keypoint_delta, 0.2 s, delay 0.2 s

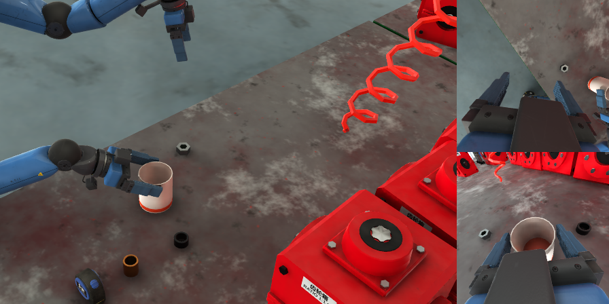R -109 1050 1083, 91 39 15, 17 0 -99, 94. L -61 897 1444, 22 98 -1, -4 0 -100, 94. Camera 1139, 5 66 75, 100 -7 0

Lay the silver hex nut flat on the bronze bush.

R473449512502506480494507517 L500500500
